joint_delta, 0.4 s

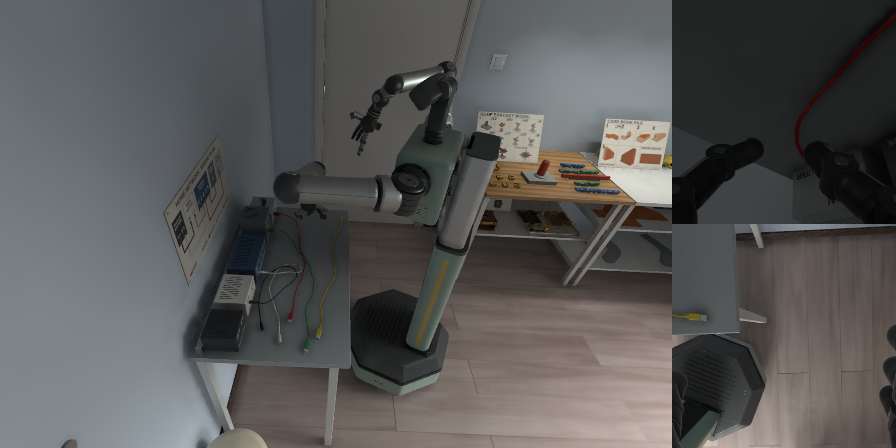R joints -9 119 33 141 -64 21 -133, 412 -276 309, 30 13 -95, 43 -91 0, 126, tips 0 -75 145, 23 74 147, 0 74 147, -23 74 147. L joints 97 34 -112 121 -56 -26 54, 513 70 91, 39 -21 -89, 45 89 -1, 26, tips 0 22 145, 23 -101 131, 0 -21 146, -23 -103 129. Torso joints 675. Base. Camera -70 1124 1016, 29 -72 -63, -91 -41 5

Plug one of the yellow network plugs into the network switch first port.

R499499499501501498500500 L498495488525561526345501t500500500i500498498m500500500r500501500 T501 B500500500
